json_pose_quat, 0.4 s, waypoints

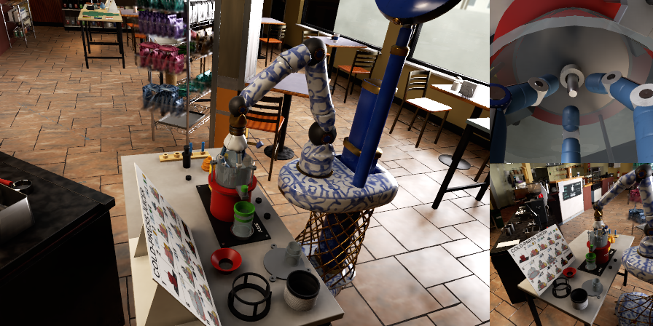R 432 -1 211, 0 0 -100, 87 50 0, 31, tips 0 -22 146, 21 12 146, -21 12 146. Base. Camera 834 1052 878, -34 -80 -50, -94 34 9
{"arm": {"position": [0.432, -0.001, 0.211], "rotation": [0.001, -0.500, -0.866, -0.001], "gripper": 0.031, "thumb": [0.000, -0.022, 0.146], "index": [0.021, 0.012, 0.146], "middle": [-0.021, 0.012, 0.146]}, "base": [0.000, 0.000, 0.000]}

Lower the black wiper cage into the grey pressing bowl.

{"arm": {"position": [0.433, 0.002, 0.265], "rotation": [0.004, -0.497, -0.868, 0.001], "gripper": 0.033, "thumb": [0.000, -0.025, 0.146], "index": [0.022, 0.012, 0.146], "middle": [-0.022, 0.012, 0.146]}}
